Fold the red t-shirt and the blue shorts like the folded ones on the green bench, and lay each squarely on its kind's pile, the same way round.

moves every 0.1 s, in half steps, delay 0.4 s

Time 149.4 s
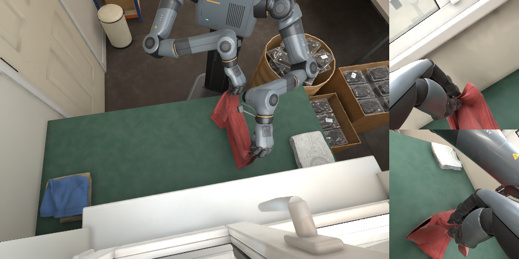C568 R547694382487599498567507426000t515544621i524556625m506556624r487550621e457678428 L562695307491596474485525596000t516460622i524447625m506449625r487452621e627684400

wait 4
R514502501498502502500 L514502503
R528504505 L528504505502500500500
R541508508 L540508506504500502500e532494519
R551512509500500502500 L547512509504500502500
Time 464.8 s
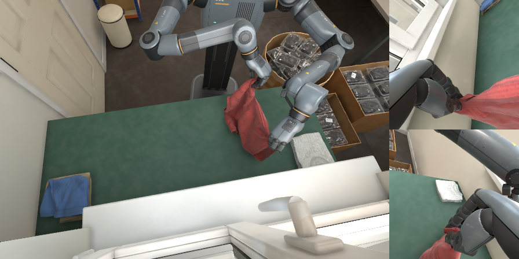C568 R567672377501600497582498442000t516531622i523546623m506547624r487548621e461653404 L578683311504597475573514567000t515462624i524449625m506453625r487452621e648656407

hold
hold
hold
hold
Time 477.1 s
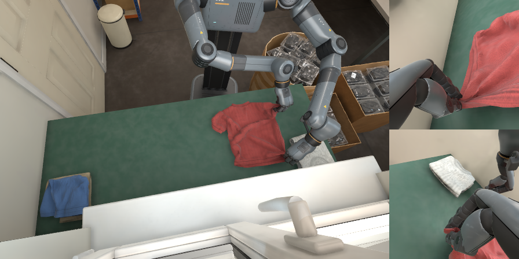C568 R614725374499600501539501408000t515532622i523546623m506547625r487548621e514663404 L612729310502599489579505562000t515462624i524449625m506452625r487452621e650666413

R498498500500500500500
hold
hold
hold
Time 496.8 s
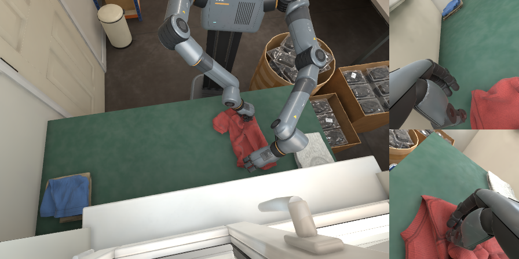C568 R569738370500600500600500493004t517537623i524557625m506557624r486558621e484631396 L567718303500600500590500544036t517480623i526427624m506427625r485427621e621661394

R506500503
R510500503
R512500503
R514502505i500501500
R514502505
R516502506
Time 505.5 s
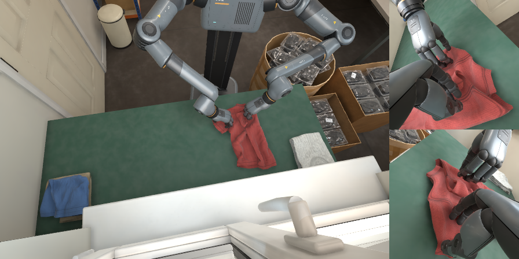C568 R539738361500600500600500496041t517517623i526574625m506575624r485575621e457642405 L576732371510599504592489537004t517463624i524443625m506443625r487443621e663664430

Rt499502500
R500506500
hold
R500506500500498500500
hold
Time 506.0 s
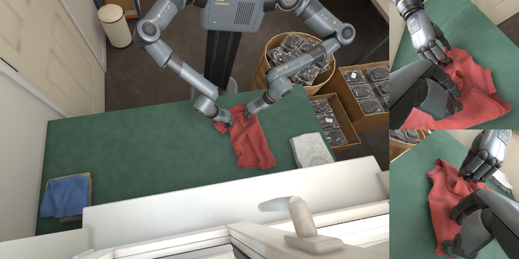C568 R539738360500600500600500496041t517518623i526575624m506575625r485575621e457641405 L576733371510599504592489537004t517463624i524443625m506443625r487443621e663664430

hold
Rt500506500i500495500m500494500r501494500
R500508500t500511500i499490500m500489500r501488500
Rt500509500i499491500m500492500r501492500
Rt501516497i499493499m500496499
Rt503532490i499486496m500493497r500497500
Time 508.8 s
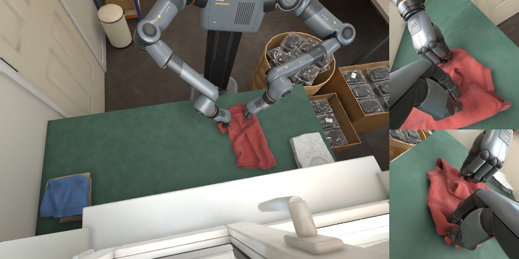C568 R540739360500600500600500497000t517544621i524556623m506555623r487554621e457642405 L576733371510599504592489537004t517463624i524443625m506443625r487443621e663664430

Rm500491496
Rt505526486
R496506502i498481492r500499500 L498504500
R494504501 L498508500
R492502503 L496514498
R488500503502502502500t505527485 L494518497
R490498503m500491496 L494516499
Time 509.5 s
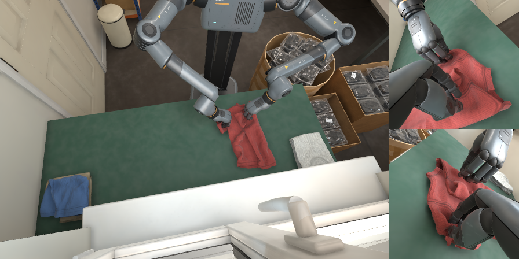C568 R539739361501600500600499497000t517544621i524556624m506555623r487553621e457642405 L576733371510599504592489537004t517463624i524443625m506443625r487443621e663664430

R492498503 L496512500
R494498501r500499500 L498508500
Ri498481491
L500502500
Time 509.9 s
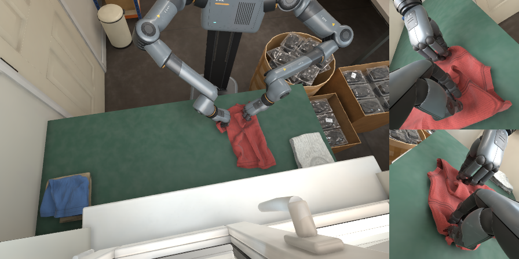C568 R538738361500600501600500496000t517544621i524556624m506555623r487552621e456641405 L575736371510599504592489537004t517463624i524443625m506443625r487443621e662667430

hold
hold
hold
hold
L500504500
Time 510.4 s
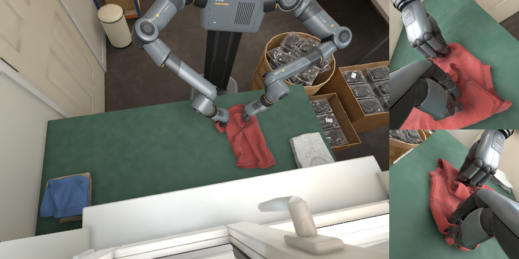C568 R537738361500600500600500496000t517544621i524556624m506555623r487552622e455641406 L575737371510599504592489537004t517463624i524443625m506443625r487443621e661667430

L500508500
L500508502
L500506502
L500504500
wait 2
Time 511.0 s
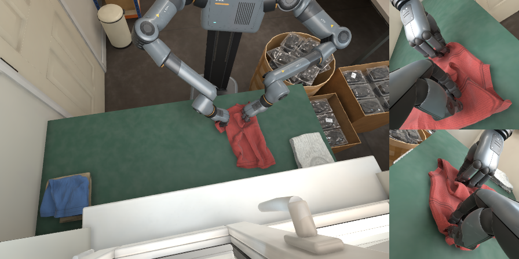C568 R537738361500600500600500496000t517544621i524556624m506555623r487552622e455641406 L575739371510599504592489537004t517463624i524443625m506443625r487443621e661668430

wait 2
L502502502
L506502503m500499500
L510502503
L514500505
L518500506
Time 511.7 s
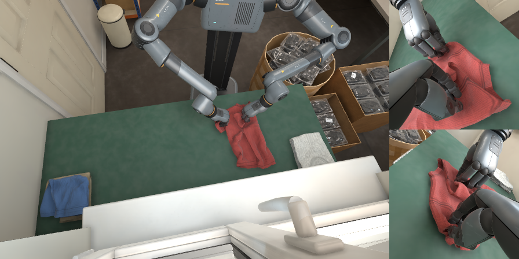C568 R537738361500600500600500496000t517544621i524556624m506555623r487552622e455641406 L575739371510599504592490537004t517463624i524443625m506443625r487443621e661668430

L518502506i500501500
L515500508
L517500508
L518500506m500501500
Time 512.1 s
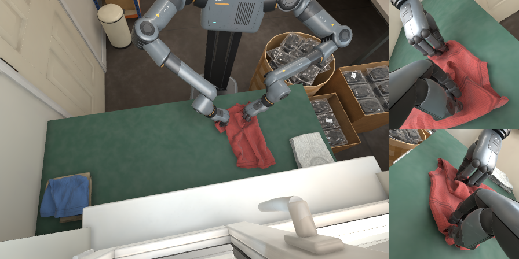C568 R537738361500600500600500496000t517544621i524556624m506555623r487552622e455641406 L577739372510599504592490537005t517463624i524442625m506442625r487443621e663666431

L516500506i500501500
L516500506
L514500505
L512500505
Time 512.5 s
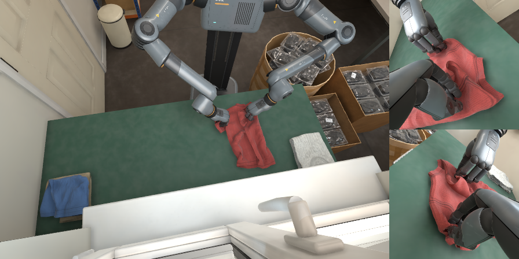C568 R537738361500600500600500496000t517544621i524556624m506555623r487552622e455641406 L581739373510599504592489537004t517463624i524443625m506442625r487443621e665664434

L510500503
L506500503i500501499
hold
hold
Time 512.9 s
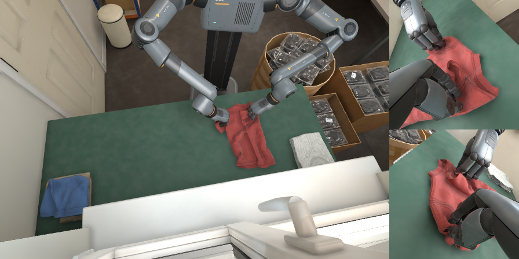C568 R537738361500600500600500496000t517544621i524556624m506555623r487551622e455641406 L584739374510599504592489537004t517463624i524443625m506443625r487443621e666662435

hold
Li500499500
hold
L500502500
hold
L502504500i500500501
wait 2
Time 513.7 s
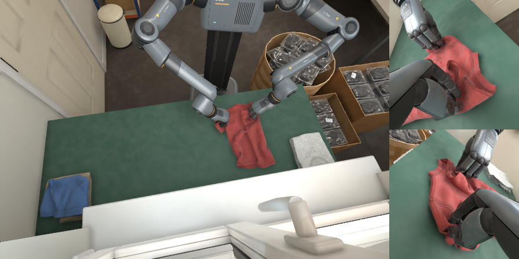C568 R537738361500600500600500496000t517544621i524556624m506555623r487551622e455641406 L584739374510599504592489537004t517463624i524443624m506443625r487443621e666661436

Li500499500
hold
hold
hold
Li500498501
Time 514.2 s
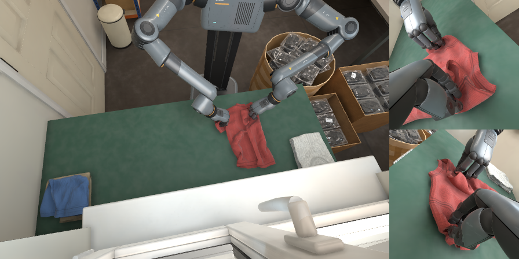C568 R537738361500600500600500496000t517544621i524556624m506555623r487551622e455641406 L585739374510599504592490537004t517463624i524443624m506443625r487443621e666661436

hold
R496500500
R492498499
R490498501
R488498501
R488500499 Li500498500
R488500499
R486498499 Lm500499500
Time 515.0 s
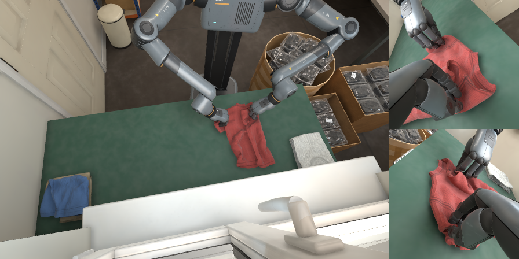C568 R536738361500600500600500496000t517544621i524556624m506555623r487551622e454641406 L585739374510599504592490537004t517463624i524443625m506443625r487443621e666661436

R486498501
R488500501
R486500501
R486500499
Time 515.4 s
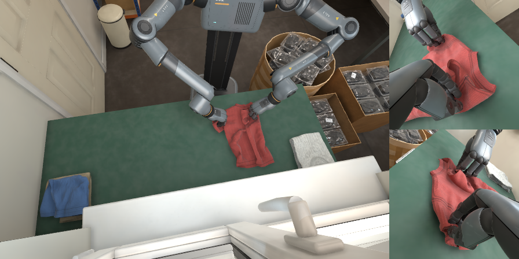C568 R533737361500600500600500496000t517544621i524556624m506555623r487552622e452641408 L585739374510599504592490537004t517463624i524443624m506443625r487443621e666661436

R486498499 Lm500501500
R486498499
R488500499
R488500499
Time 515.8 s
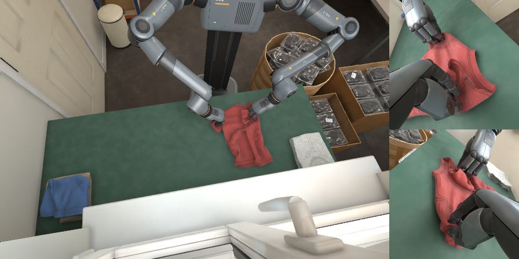C568 R531737361500600500600500496000t517544621i524556624m506555623r487552622e451641409 L585739374510599504592490537005t517463624i524442625m506442624r487443621e666661436

Li500501500
hold
Li500502500
hold
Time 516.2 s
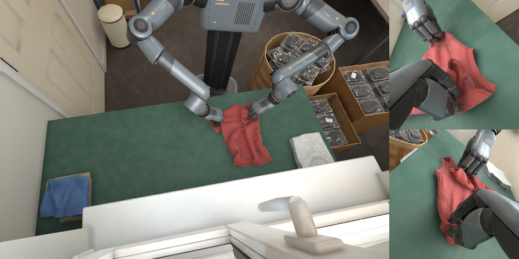C568 R529737361500600500600500496000t517544621i524556624m506555623r487552622e449641410 L585739374509599504592490537005t517463624i525441625m506443624r487443621e666661436

Li500502500
Li500502500
L502502500i500502499
Li500502499
Li500502499
hold
L500502500
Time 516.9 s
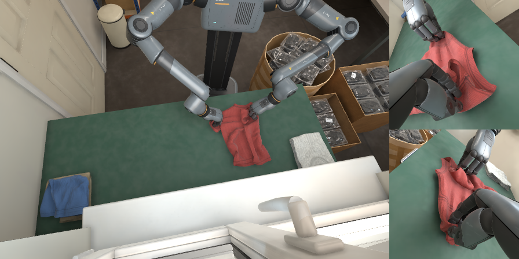C568 R528737361500600500600500496000t517544621i524556624m506555623r487552622e449641410 L584739374509599504592490537004t517463624i524442625m506443624r487443621e666661436

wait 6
Lm500501501
Li500500501
Li500500501
Li500499500
Li500499499m500500499
hold
L502490500t500506500i501494500m500494499r500495500
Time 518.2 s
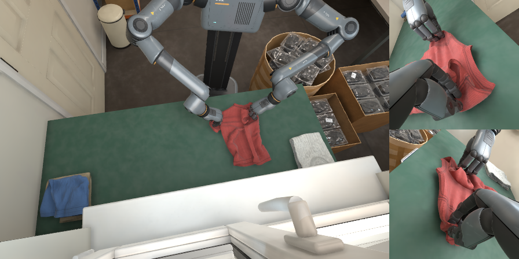C568 R528737361500600500600500496000t517544621i524556624m506555623r487552622e449641410 L584739374510599504592490537003t517463624i524444625m506443625r487443621e666661436

R498500498498500500500 L504474502t500511500i501487500m500487500r499491500
R498498498 L504460500498500502500t500516500i502481500m500484500r499489500
R500498500 L500452498497498506500t500514500m500486500r499487500
R502498500 L499450486497498506500i501493500r499489500
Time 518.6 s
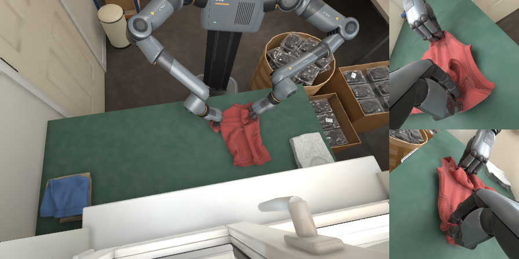C568 R528737361500600500600500496000t517544621i524556624m506555623r487552622e449641410 L585739374510599504592489537004t517463624i524443624m506443625r486443621e667661436

R504498502 L497450472497500506500
R504498502 L494456455497500508500t500502500
L493464445497498508500
R502500502 L492474443499498508500
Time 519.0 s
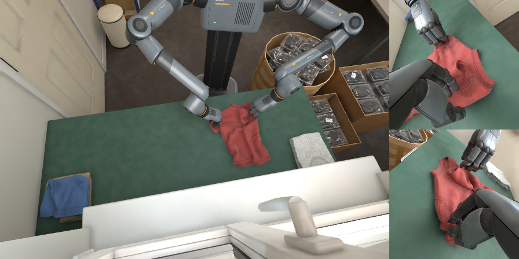C568 R528737361500600500600500496000t517544621i524556624m506555623r487551622e449641410 L585730374507600503592492538038t517479624i526424624m506426624r485429621e669655437

L489488447499498506500
R502500502 L487496448498498504500
L483500448498496502500
R500500502 L481502448
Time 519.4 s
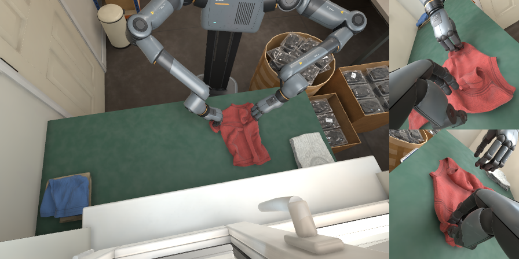C568 R529736361500600500600500496000t517544621i524556624m506555623r487551621e449641410 L584721364502600501592498539042t517482624i526424624m506424624r485424621e667655432

R500500502 L477502445498498500500
R500500502 L475502445498498502500
Re502494498 L473502445500496502500
R502500502 L473502445
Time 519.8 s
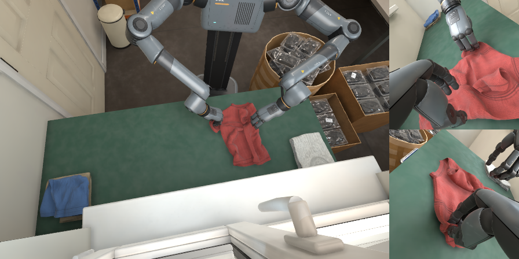C568 R529736362500600500600500496000t517544621i524556624m506555623r487551621e449640410 L581720352499600500591500541042t517482624i526424624m506424624r485424621e661660425

R502500502 L471504445498498500500
L469506447498498502500
L469506447498496502500
R500500502 L469504449
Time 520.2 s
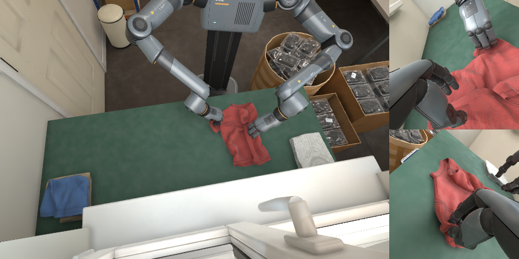C568 R529736362500600499600500496000t517544621i524556624m506555623r487551621e449640410 L575721340499600500591501542042t517482624i526424624m506424624r485424621e653665416

L469506451498498500500
R500500502 L470508455498498502500
L472508457498498502500
R500498502 L472514459498498500500
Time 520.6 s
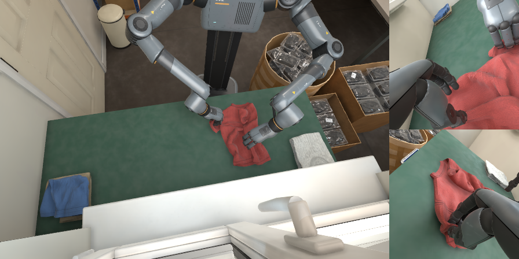C568 R529736362500600500600500496000t517544621i524556624m506555623r487551621e449640410 L568722327498600500590502544042t517482624i526424624m506424624r485424621e642667407

R500498504 L472524461498498500500
L472532463500496500500
L471538465
L475534473
